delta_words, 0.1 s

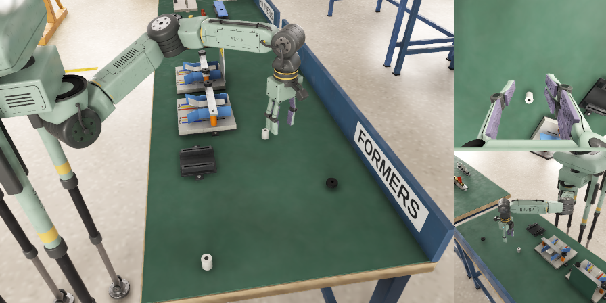R 137 585 854, -1 100 0, -85 -1 -52, 56. Base. Camera 687, -2 63 78, 100 4 0

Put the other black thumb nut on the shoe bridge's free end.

R right 41 down 8 near 53 cw 1 tipright 1 B500500500
